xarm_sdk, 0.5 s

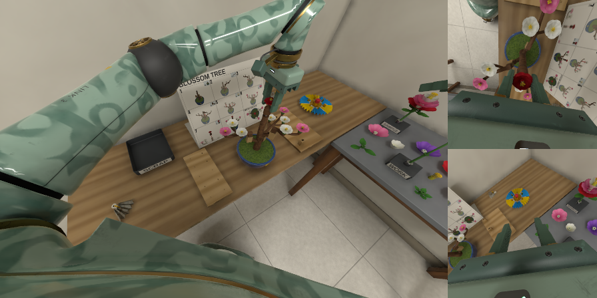R 657 -455 349, 73 19 -66, 25 -97 -1, 49. L 555 -26 290, 0 0 -100, 77 63 0, 33. Base. Head 14 54. Camera 153 17 583, 56 14 -81, 24 -97 0
right.set_servo_cartesian([657.0, -455.1, 349.2, -179.4, -48.6, 13.9])
right.set_gripper_position(379)
left.set_servo_cartesian([554.6, -26.4, 290.1, -179.9, 0.0, 129.3])
left.set_gripper_position(256)
base.move(0.0, 0.0, 0.0)
head.move(14.2, 54.4)

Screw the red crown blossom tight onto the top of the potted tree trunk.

right.set_servo_cartesian([657.1, -455.1, 349.1, -179.4, -48.7, 13.9])
left.set_servo_cartesian([554.9, -26.7, 284.9, -179.8, -0.1, 125.0])
left.set_gripper_position(211)
